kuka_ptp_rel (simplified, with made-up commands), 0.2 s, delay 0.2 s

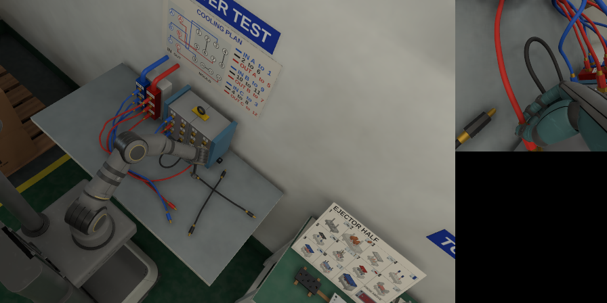R joints -11 52 -34 87 -111 -58 21, 558 -50 61, 38 -22 -90, -8 96 -27, 7, tips 14 29 105, 18 48 106, 4 50 105. Torso joints 576. Base. Camera -75 -430 1392, 50 19 -84, 61 -77 19

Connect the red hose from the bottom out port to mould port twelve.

PTP_REL {A1 0.17, A2 0.69, A3 0.04, A4 -1.30, A5 -0.10, A6 -0.29, A7 0.70}
GRIP(0.0)
SET_thumb({thumb_x 0.5, thumb_y 4.0, thumb_z -2.5})
SET_index({index_x 0.0, index_y -2.0, index_z -1.0})
SET_middle({middle_x 0.0, middle_y -1.5, middle_z -0.5})
